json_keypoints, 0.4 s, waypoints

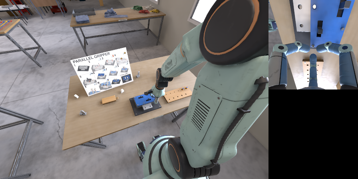R 313 -72 68, 1 1 -100, 88 -47 0, 18, tips 0 -17 132, 15 9 133, -15 8 132. Base. Camera 42 186 658, 55 -19 -81, -32 -95 0
{"arm": {"points": [311.6, -73.0, 187.5, 295.6, -63.3, 67.4, 329.5, -81.4, 67.6], "thumb": [0.0, -17.5, 132.5], "index": [14.6, 8.6, 132.6], "middle": [-15.0, 8.5, 132.3]}, "base": [0.0, 0.0, 0.000]}

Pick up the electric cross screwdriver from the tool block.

{"arm": {"points": [311.3, -72.9, 211.3, 295.2, -63.2, 91.3, 329.1, -81.3, 91.4], "index": [14.9, 8.2, 132.6], "middle": [-15.2, 8.1, 132.3]}, "base": [-0.1, 0.2, 0.000]}
